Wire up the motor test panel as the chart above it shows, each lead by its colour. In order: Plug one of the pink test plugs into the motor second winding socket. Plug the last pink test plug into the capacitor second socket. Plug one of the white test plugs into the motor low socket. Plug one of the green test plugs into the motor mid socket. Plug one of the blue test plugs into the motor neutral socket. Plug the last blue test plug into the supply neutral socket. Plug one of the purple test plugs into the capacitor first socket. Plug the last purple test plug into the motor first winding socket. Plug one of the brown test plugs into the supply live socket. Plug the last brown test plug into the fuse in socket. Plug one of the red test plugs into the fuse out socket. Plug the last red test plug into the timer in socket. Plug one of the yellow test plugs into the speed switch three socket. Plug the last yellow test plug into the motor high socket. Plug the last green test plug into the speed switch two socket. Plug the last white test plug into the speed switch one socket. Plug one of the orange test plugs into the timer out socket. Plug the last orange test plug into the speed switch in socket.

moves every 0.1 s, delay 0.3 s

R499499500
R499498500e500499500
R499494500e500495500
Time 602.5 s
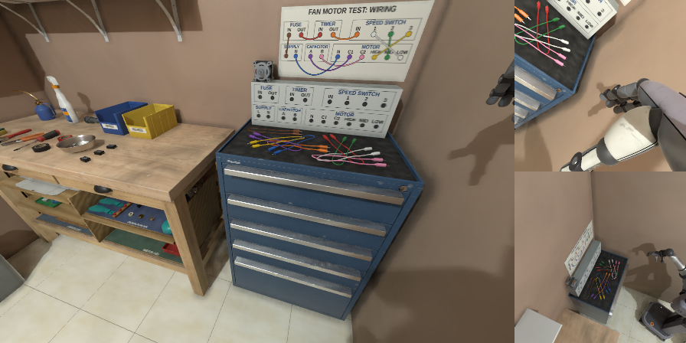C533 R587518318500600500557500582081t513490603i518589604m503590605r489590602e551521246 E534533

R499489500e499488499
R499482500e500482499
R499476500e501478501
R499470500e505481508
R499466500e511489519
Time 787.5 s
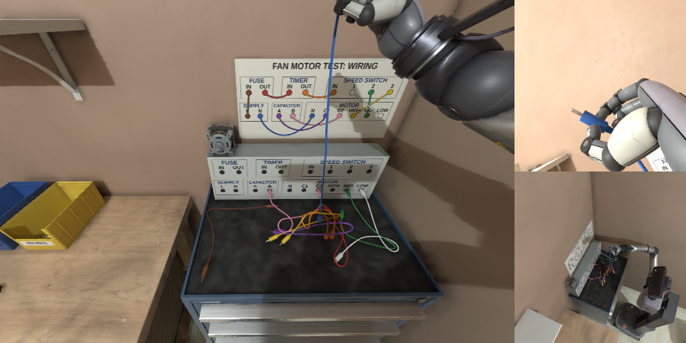C538 R522492329402483509517448584001t515529590i515547591m505538553r492536547e597544250 E506538

hold
hold
hold
hold
hold
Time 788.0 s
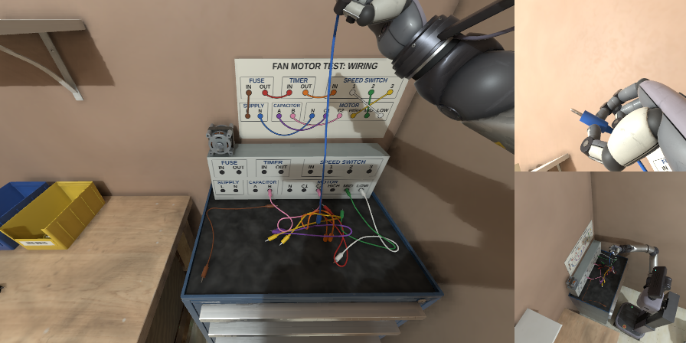C538 R522492329402483509517448584001t515529590i515547591m505538553r492536547e597544250 E506538

Rt501512494
hold
hold
hold
hold
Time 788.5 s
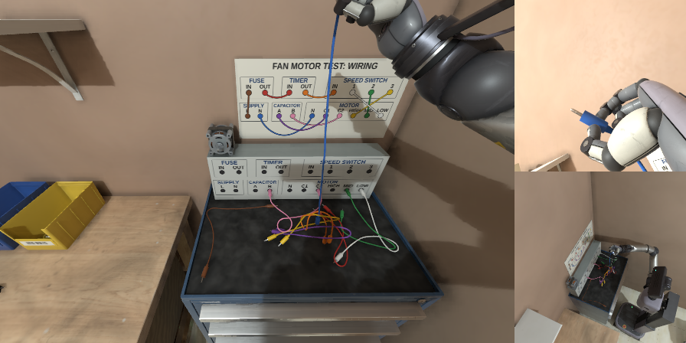C538 R522492329402483509517448584001t515529590i516547591m505538553r492536547e597544250 E506538

hold
hold
hold
hold
hold
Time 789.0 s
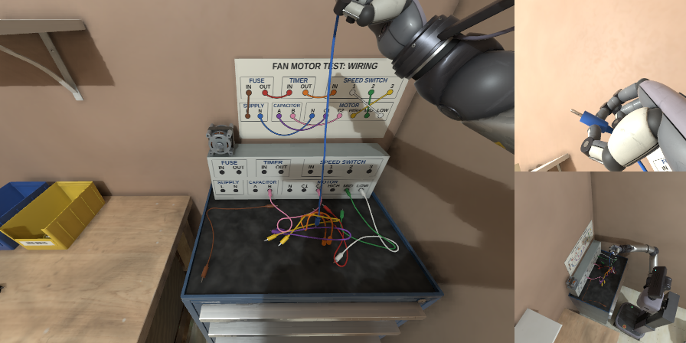C538 R522492329402483509517448584001t514529590i516547591m505538553r492536547e597544250 E506538

hold
hold
hold
hold
hold
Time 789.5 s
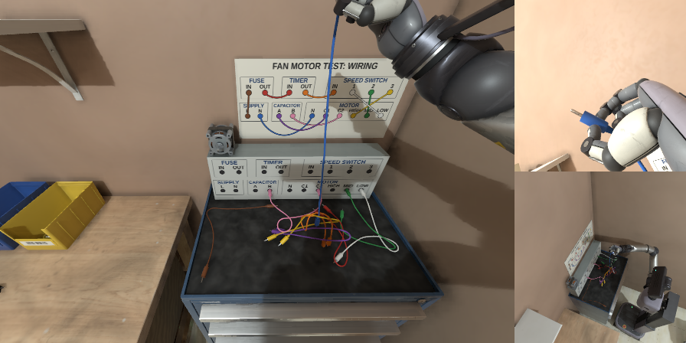C538 R522492329402483509517448584001t514529590i516547591m505538553r492536547e597544250 E506538

hold
hold
hold
hold
hold
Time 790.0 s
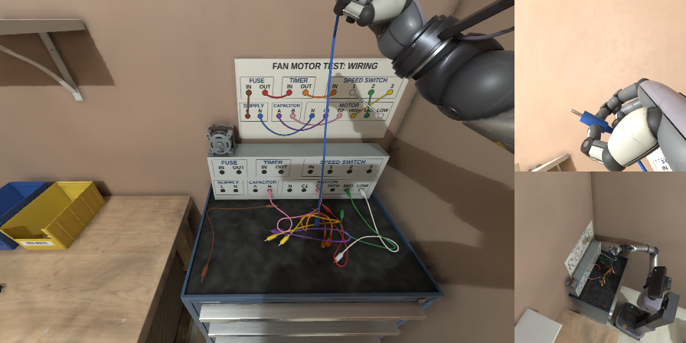C538 R522492329402483509517448584001t514529590i516547591m505538553r492536547e597544250 E506538

hold
hold
hold
hold
hold
